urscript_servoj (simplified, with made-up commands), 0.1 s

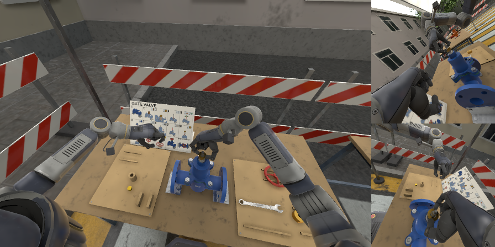R joints 24 52 -56 91 74 -89 -13, 429 1 1026, -30 6 -95, 35 94 -5, 15, tips 18 26 107, 18 66 108, 6 45 63, -10 43 56, -22 42 51. L joints 75 60 -88 87 120 -60 -74, 478 201 998, 17 -42 -89, -33 83 -45, 13, tips 18 -27 107, 17 -67 107, 6 -43 74, -10 -40 66, -22 -39 59. Torso joints 651. Base. Camera 114 14 1515, 70 12 -70, 17 -99 0
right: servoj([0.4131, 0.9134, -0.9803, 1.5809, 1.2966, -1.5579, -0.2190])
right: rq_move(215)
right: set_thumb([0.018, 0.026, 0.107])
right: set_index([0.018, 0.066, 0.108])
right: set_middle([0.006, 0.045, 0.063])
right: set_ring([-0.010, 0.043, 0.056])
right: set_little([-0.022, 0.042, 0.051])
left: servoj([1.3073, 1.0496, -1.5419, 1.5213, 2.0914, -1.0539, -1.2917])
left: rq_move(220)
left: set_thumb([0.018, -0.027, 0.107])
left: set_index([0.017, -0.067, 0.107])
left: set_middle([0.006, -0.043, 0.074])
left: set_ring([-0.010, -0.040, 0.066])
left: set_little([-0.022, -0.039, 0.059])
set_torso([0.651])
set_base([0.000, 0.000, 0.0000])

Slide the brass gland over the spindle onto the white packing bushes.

right: servoj([0.4154, 0.8996, -0.9875, 1.5767, 1.2858, -1.5490, -0.2308])
right: rq_move(254)
right: set_thumb([0.018, 0.029, 0.105])
right: set_index([0.018, 0.062, 0.106])
right: set_middle([0.006, 0.044, 0.063])
right: set_ring([-0.011, 0.043, 0.056])
right: set_little([-0.021, 0.041, 0.052])
left: servoj([1.3065, 1.0497, -1.5417, 1.5201, 2.0917, -1.0542, -1.2921])
left: rq_move(219)
left: set_ring([-0.010, -0.040, 0.065])
set_base([0.000, 0.000, 0.0003])
